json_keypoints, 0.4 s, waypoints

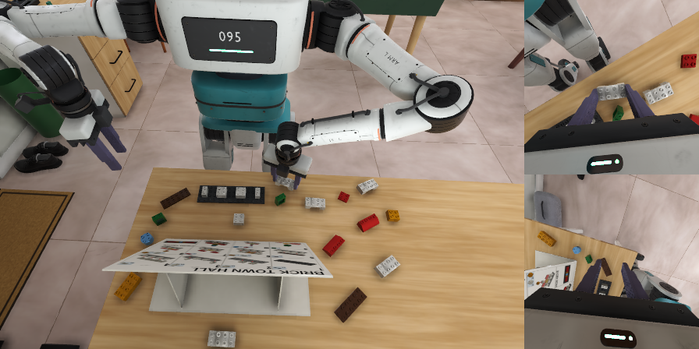R 319 -298 217, 0 0 -100, -99 -17 0, 48. L 244 161 38, -15 5 -99, 34 94 0, 62. Base. Camera 697 110 741, -56 -4 -83, -8 100 1
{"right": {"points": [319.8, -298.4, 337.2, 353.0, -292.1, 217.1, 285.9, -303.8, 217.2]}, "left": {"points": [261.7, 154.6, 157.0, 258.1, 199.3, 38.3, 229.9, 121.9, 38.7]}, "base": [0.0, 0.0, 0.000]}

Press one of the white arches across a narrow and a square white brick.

{"right": {"points": [319.7, -298.5, 337.1, 353.0, -292.2, 217.1, 285.8, -303.8, 217.2]}, "left": {"points": [287.3, 94.1, 194.6, 272.0, 132.4, 76.2, 264.5, 60.3, 76.0]}}
